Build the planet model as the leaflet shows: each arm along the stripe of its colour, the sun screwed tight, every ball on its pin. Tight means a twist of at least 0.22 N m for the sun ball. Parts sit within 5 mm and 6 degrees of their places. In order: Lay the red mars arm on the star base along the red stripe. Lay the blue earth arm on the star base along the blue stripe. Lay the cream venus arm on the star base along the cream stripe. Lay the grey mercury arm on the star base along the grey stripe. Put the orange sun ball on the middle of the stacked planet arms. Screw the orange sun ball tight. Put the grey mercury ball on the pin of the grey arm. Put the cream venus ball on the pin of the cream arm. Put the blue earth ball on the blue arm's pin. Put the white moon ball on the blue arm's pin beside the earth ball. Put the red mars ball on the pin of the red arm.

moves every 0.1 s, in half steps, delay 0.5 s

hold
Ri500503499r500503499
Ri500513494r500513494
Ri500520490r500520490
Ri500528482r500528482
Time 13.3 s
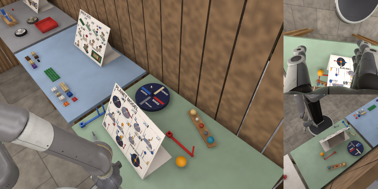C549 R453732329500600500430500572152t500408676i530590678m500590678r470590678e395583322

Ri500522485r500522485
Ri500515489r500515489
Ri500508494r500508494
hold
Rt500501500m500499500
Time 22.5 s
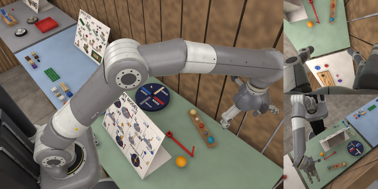C549 R576685374499600504593499537106t500434676i530625657m500564678r470625657e482588354

R432580545500490498500t500508500m500488500
R432580547500490498500t500508500m500488500
R432580547500490498500t500510500m500494500
R434580547500490498500t500511500m500494500
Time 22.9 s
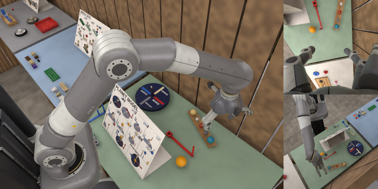C549 R561703385500600504590498544088t500439676i530625657m500551678r470625657e478585358

R434578547500488498500t500512500m500496500
R432580547500488498500t500512500
R432580547500490498500t500503499m500495499r500500501
R432580545500490498500t500509498i500496503m500484496r500496504
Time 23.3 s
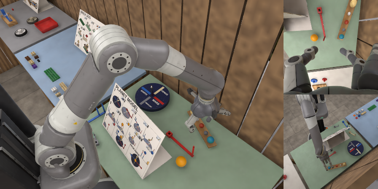C549 R546721395501600503586497551065t500448676i530625657m500537678r470625657e478586364

R436578544500490498500t500501500i500500499m500499500r500500501
R444574538500492498500t500509499i500497502m500492498r500497503
R459564528500494498500t500502501i500503498m500508502r500502498
R473550517502496498500r500501499
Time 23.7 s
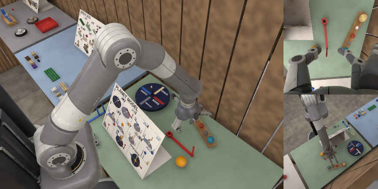C549 R531739406503600503581496558048t500461676i530625657m500532678r470625657e479592374

R488534508
R496522502r500503497
hold
R500502500
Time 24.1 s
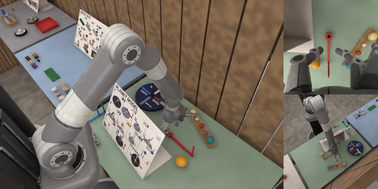C549 R518756415503600503577496563035t500466675i530622658m500524677r470623659e480600386

hold
hold
hold
hold
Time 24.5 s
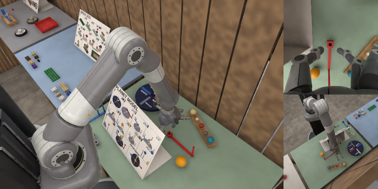C549 R516763417504600504576495564041t500466676i530625657m500531678r470623659e482604388

hold
R500514498
R502530498
R502542498
R502544500
R500534500
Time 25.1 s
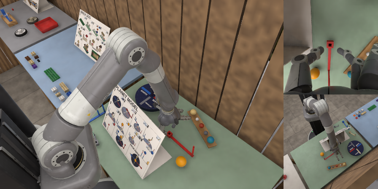C549 R516763417504600504576494564041t500466676i530625657m500531678r470622659e482604388

R500522500
R500510500
hold
R500502500
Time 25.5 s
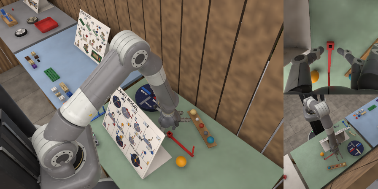C549 R516770416504600504576495564041t500466676i530625657m500531678r470622659e485610390

hold
Rt500505500m500495500r500502498
Rt500512500m500489500
Rt500506499i500499501m500491498r500501499
